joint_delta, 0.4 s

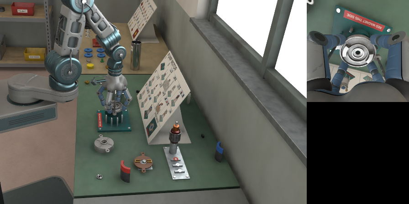R joints 45 -47 7 145 0 28 -38, 410 -105 92, 0 0 -100, 76 65 0, 76, tips 0 -48 157, 48 0 157, 0 47 157, -47 0 157. Torso joints 581. Base. Camera -249 -1313 919, 51 70 -50, 83 -55 8

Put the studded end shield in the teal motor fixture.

R525458548490505461519485t500522494i465504488m500464487r535504488
